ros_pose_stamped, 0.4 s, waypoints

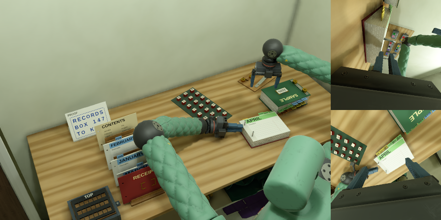R 550 -570 258, 0 0 -100, -75 -66 0, 102. L 544 -424 66, -69 -72 -6, -2 -6 100, 15. Base. Camera -101 680 1388, 52 -49 -70, -68 -73 -1
right_pose: {position: {x: 0.5501, y: -0.5705, z: 0.2584}, orientation: {x: -0.912, y: 0.409, z: 0.000, w: 0.002}}
right_gripper: {position: 0.1023}
left_pose: {position: {x: 0.5440, y: -0.4237, z: 0.0662}, orientation: {x: 0.677, y: -0.263, z: -0.263, w: 0.635}}
left_gripper: {position: 0.0152}
base: {forward: 0.0000, left: 0.0000, turn_left: 0.000}

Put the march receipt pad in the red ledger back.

right_pose: {position: {x: 0.5496, y: -0.5708, z: 0.2583}, orientation: {x: -0.912, y: 0.409, z: 0.000, w: 0.002}}
left_pose: {position: {x: 0.5705, y: -0.3012, z: 0.1524}, orientation: {x: 0.673, y: -0.335, z: -0.177, w: 0.635}}
base: {forward: 0.0001, left: 0.0001, turn_left: 0.000}
